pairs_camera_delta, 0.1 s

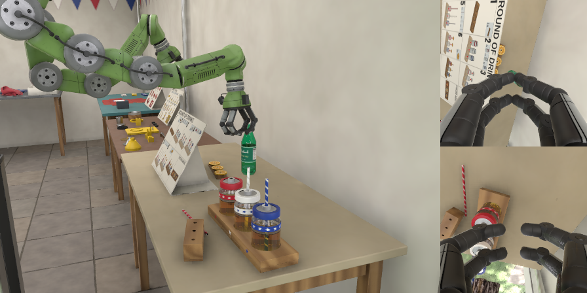R 66 -36 1271, 10 99 13, 77 -16 62, 18, tips 18 -17 131, 18 17 130, -18 16 130, -18 -17 131. L -158 -280 1589, 45 75 49, 71 -63 31, 0, tips 18 7 146, 18 -6 146, -18 -9 146, -18 4 146. Base. Camera 543, -1 -97 -25

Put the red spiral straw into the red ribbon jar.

R: position x=+0 y=+1 z=-1 rotation rx=+0.2 ry=+0.0 rz=+0.1 grip=-1 thumb thumb_x=+0 thumb_y=+0 thumb_z=+0 index index_x=+0 index_y=+0 index_z=+0 middle middle_x=+0 middle_y=+0 middle_z=+0 ring ring_x=+0 ring_y=+0 ring_z=+0 | L: position x=+0 y=+0 z=-2 rotation rx=+0.1 ry=+0.0 rz=+0.1 thumb thumb_x=+0 thumb_y=-2 thumb_z=-1 index index_x=+0 index_y=+3 index_z=-2 middle middle_x=+0 middle_y=+3 middle_z=-1 ring ring_x=+0 ring_y=-3 ring_z=-2 | base forward=+6 left=+38 turn_left=+0.0
